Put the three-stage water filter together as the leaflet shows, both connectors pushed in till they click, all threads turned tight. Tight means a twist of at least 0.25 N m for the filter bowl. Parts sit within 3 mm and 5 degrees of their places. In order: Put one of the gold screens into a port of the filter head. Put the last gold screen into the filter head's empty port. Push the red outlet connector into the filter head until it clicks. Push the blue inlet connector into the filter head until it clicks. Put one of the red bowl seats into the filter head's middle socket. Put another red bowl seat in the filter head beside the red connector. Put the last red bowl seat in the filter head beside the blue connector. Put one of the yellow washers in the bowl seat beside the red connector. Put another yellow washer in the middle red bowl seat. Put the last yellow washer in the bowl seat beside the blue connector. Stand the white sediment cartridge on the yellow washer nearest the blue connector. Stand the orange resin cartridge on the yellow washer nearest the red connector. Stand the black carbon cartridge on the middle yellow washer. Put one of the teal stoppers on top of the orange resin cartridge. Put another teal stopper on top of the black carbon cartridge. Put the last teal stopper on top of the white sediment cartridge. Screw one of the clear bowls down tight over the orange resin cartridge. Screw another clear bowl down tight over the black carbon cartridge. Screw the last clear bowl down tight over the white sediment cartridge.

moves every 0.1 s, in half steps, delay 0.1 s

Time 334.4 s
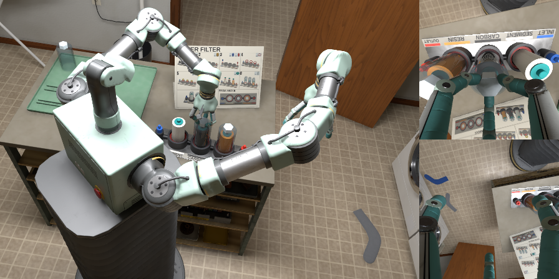C551 R606721456500600500433500574142t500418647i571541647m429541647e573675394 L523784504500600500402500479030t500523646i520489646m480489646e466693531

hold
Lt500487495i485511492m516509492
Lt500495499i495504498m506503498
Lt500501500i501500500m499500500
Lt500502500i502499500m498499500
Lt500503500i503498500m498498500
Lt500503500i503498500m497498500
Lt500506499i505496500m495496500
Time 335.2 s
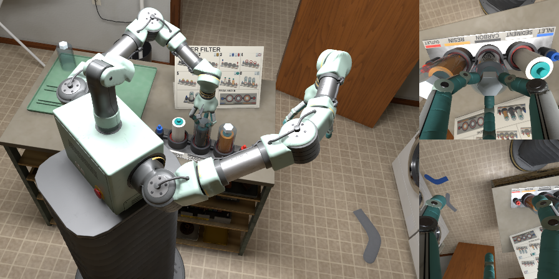C551 R606721456500600500433500574142t500418647i571541647m429541647e573675394 L523783504500600500402500481037t500527647i523487646m477487646e466693531

Li505497500
hold
Lt500501500
L496498501500498500500m499500500
L496498501500484500500
L497498500500464500500
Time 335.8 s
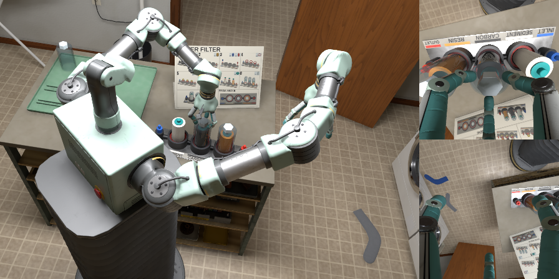C551 R606721456500600500433500574142t500418647i571541647m429541647e573675394 L523783504500600500402500480048t500532646i528484647m472484647e466693531

L496498498500428500500
L496498498500396500500
L496498498500374500500
L497498500500362500500
L497498500500358500500
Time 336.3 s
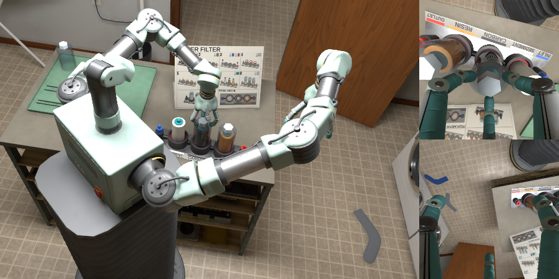C551 R606721456500600500433500574142t500418647i571541647m429541647e573675394 L523783504500600500429500430048t500532646i528484647m472484647e465695532

L497498500502356499500
L497496500502356499500
L496498498500356500500
L496498498500356500500
L497498500500356500500
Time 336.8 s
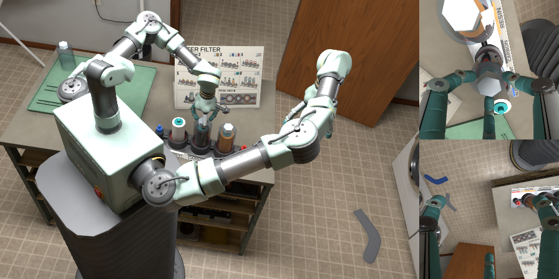C551 R606721456500600500433500574142t500418647i571541647m429541647e573675394 L523783504500600500508500400048t500532646i528484647m472484647e464698533

L499498498500356500500
L497498500500356500500
L497496500502356499500
L497498500502356499500
L496498498500356500500
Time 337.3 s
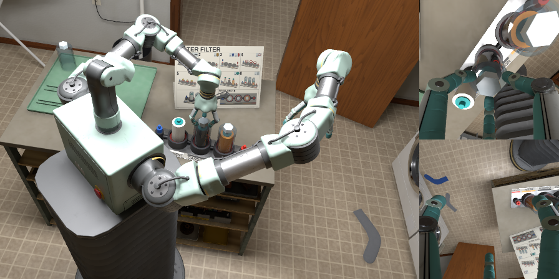C551 R606721456500600500433500574142t500418647i571541647m429541647e573675394 L523783504500600500587500451048t500532646i528484647m472484647e463702534

L496498498500356500500
L496498498500356500500
L499496498501356502500
L499498498501356502500
L499498498500356500500
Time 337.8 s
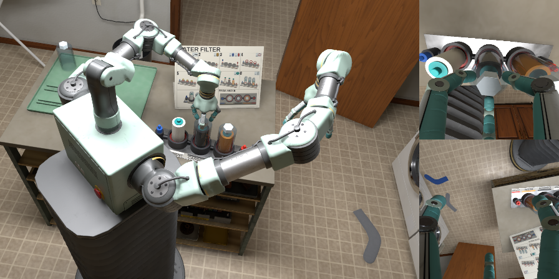C551 R606721456500600500433500574142t500418647i571541647m429541647e573675394 L523783504500600500584500554048t500532646i528484647m472484647e461709535

L497498500500356500500
L497498500500356500500
L496498498500356500500
L497498500500356500500
L497498500500356500500
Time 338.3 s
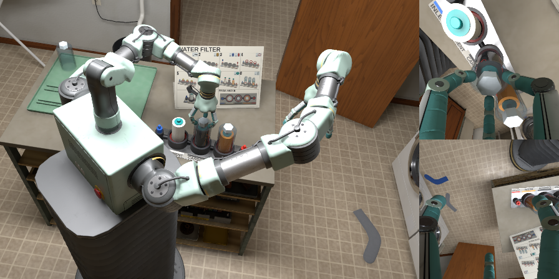C551 R606721456500600500433500574142t500418647i571541647m429541647e573675394 L523783504500600500502500600048t500532646i528484647m472484647e460715536

L497498500500362500500
L497498500501398502500
hold
hold
hold
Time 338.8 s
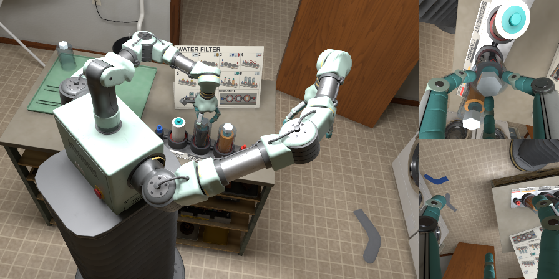C551 R606721456500600500433500574142t500418647i571541647m429541647e573675394 L523783504500600500435500576048t500532646i528484647m472484647e460720536

hold
hold
Lt500497500i496502500m504502500
Lt500496500
Lt500496500i496502500m504502500
Lt500496500i496502500m504502500
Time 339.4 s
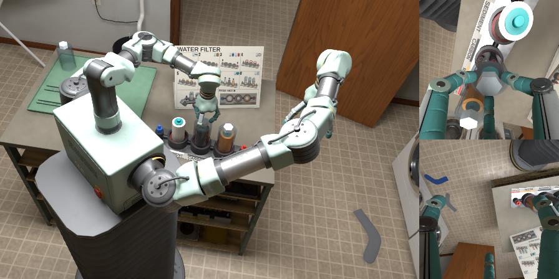C551 R606721456500600500433500574142t500418647i571541647m429541647e573675394 L523783504499600500434500575043t500530646i526485647m474485647e460720536

Lt500496500i496502500m504502500
Lt500496500i496502500m504502500
Lt500496500i496502500m504503500
Lt500501500i499501500m501501500
Lt500494498i491505496m509505496
Lt500487494i483510491m517510491
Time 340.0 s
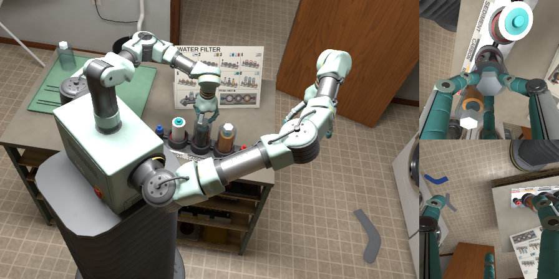C551 R606721456500600500433500574142t500418647i571541647m429541647e573675394 L523783504499600500434500575033t500525647i521488647m479488647e460720536

L496498498499506498500t500483493i478513488m522512488
L496496498499542498500t500484493
L496496498499586498500i480512489m520512489
L497496500500620500500
L497496500500636500500
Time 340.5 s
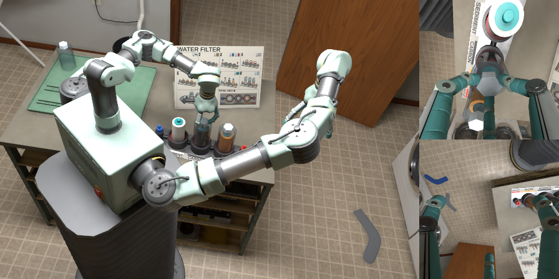C551 R606721456500600500433500574142t500418647i571541647m429541647e573675394 L523784504500600500464500593030t500523646i519488646m480489646e460718536

L497496500500642500500
L497496500499644498500
L497496500499644498500
L499498498499644498500
L499496498500644500500
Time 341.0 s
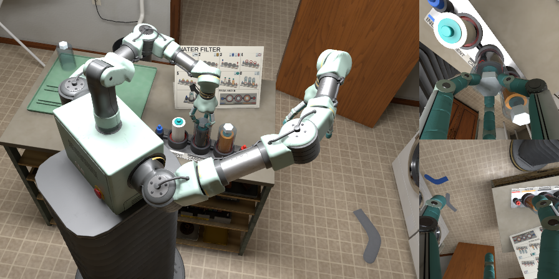C551 R606721456500600500433500574142t500418647i571541647m429541647e573675394 L523784504500600500556500583030t500523646i520488646m480489646e461711536

L499496498500644500500m521511489
L499496498500644500500
L499498498499646498500
L499496498499646498500
L497496500499646498500
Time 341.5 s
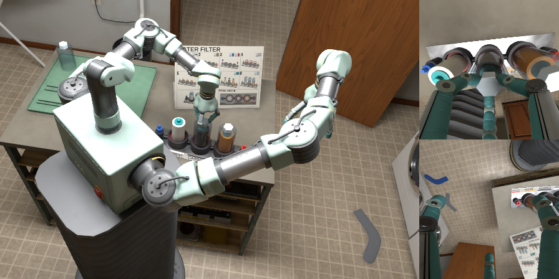C551 R606721456500600500433500574142t500418647i571541647m429541647e573675394 L523784504500600500600500509030t500523646i520488646m480489646e462706535

L499496498500644500500
L499498498500644500500
L499498498500644500500
L497496497499644498500
L497496497499644498500i481514489m521511488
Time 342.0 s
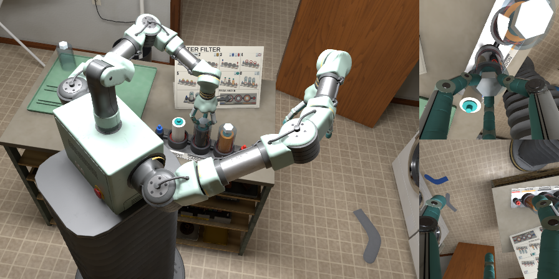C551 R606721456500600500433500574142t500418647i571541647m429541647e573675394 L523784504500600500563500422030t500523646i519488646m480489646e463701534

L499498498500644500500
L497498497500646500500
L497496497500638500500
L497496497500602500500
hold
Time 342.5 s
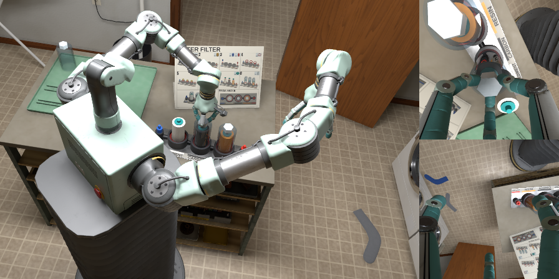C551 R606721456500600500433500574142t500418647i571541647m429541647e573675394 L523784504500600500472500404030t500523646i517486646m478491646e464697532

L494496500500526500500i486518490m526506488
Li489520490m528503488
hold
Li490521490m529502488
Lt500488495i490514493m522505491
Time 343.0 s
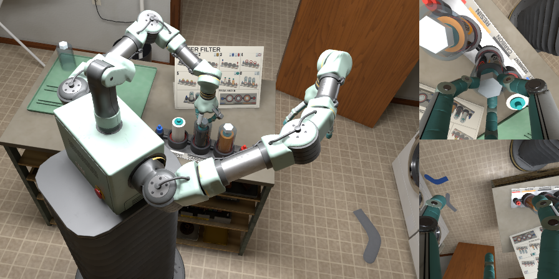C551 R606721456500600500433500574142t500418647i571541647m429541647e573675394 L523784504500600500457500410030t500523646i515485645m476493646e465696532

Lt500496498i497505498m508501498
Lt500501500i501500500m499500500
Lt500502500i502499500m499499500
Lt500503500i503499500m498498500
Lt500504500i503499500m497498500
Lt500508500i511498500m496494500
Lt500506500i511500500m497494500
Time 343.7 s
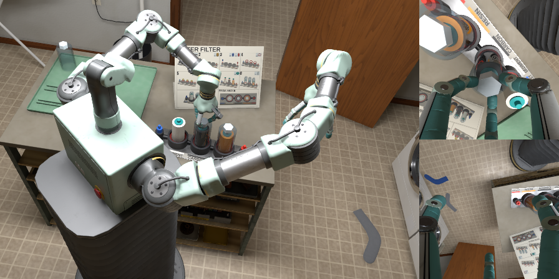C551 R606721456500600500433500574142t500418647i571541647m429541647e573675394 L523784504500600500456500410038t500527646i518482646m473491647e465696532

Li508501500m499494500
hold
L497496500t500500501
L494480500
L491462502500498500500
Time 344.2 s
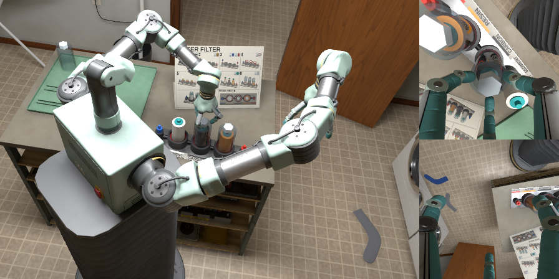C551 R606721456500600500433500574142t500418647i571541647m429541647e573675394 L523784504500600500456500410051t500533647i529483646m471484647e464695532

L470446515500492500500
L445442528500482500500
L412454548500472500500
L390470562500464500500
L374486571500460500500
